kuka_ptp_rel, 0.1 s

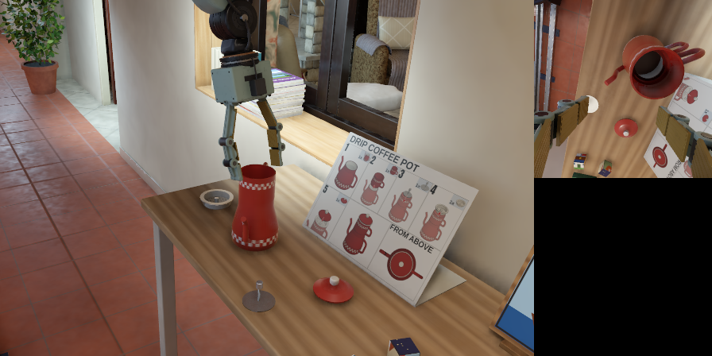R joints 19 33 108 -24 32 81, 733 -326 257, 7 -25 -97, 99 17 2, 116. Torso joints 157. Camera 106 -1300 774, 51 75 -43, 84 -54 4

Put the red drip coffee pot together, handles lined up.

PTP_REL {A1 2.25, A2 -0.26, A3 1.37, A4 2.36, A5 -2.79, A6 -7.61}
